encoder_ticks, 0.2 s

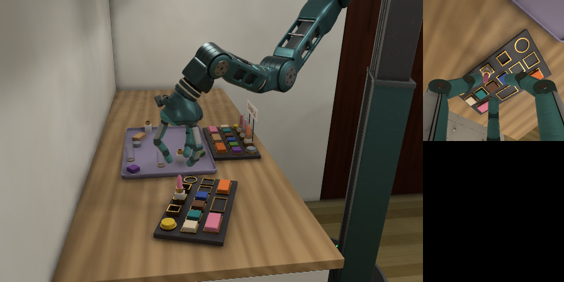R joints -62 44 68 -21 -77 -149, 387 492 130, 1 0 -100, -88 -48 -1, 42, tips 0 -30 152, 25 14 152, -26 15 152. Torso joints 662. Base. Camera 90 1280 510, 25 -89 -37, -96 -28 2
1344,2549,2820,1804,1167,356,42,0,-30,152,25,14,152,-26,15,152,662,0,0,2048

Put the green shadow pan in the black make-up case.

1392,2463,2987,1831,1097,298,43,0,-30,152,26,15,152,-26,15,152,662,0,0,2048
